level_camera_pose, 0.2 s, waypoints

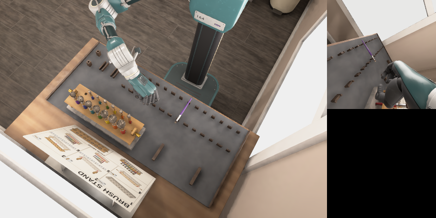R -20 971 426, -5 93 -37, 91 -11 -40, 8, tips 17 31 106, 18 63 108, 7 44 74, -9 40 66, -21 39 60. Base. Camera 1083, 5 92 38, 100 -6 0
R495743356495593463591489460008t500500500i500500500m500500500r500500500l500500500 B500500500

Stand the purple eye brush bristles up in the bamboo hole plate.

R504745353499597477589490456007
